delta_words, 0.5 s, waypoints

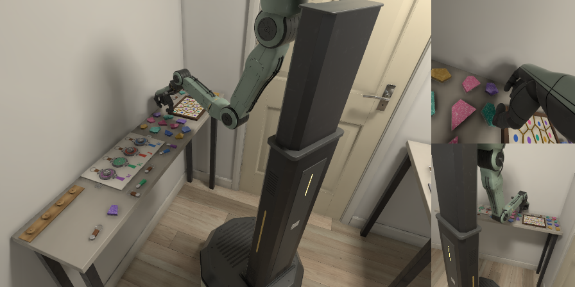R -257 752 1288, -4 100 2, -75 -4 66, 22, tips 22 27 129, 23 85 130, 8 52 89, -13 48 79. Base. Camera 787, 2 60 80, 100 -3 0

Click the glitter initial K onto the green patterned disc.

R right 20 down 4 away 70 cw 31 tipright 1 open 1t500500500i500500500m500500500r500500499
